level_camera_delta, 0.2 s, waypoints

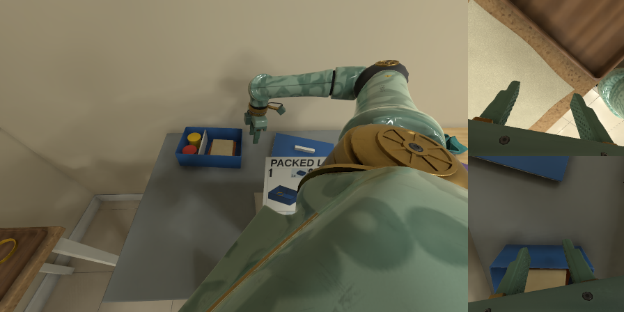R 84 440 497, -1 100 1, 18 2 -98, 45. L -690 447 -295, 0 100 1, 88 0 47, 70. Base. Head -49 49. Camera 559, 0 75 66, 100 0 0

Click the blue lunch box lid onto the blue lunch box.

R597505506499521499500 L500500500499501500499 B500500501 E501500
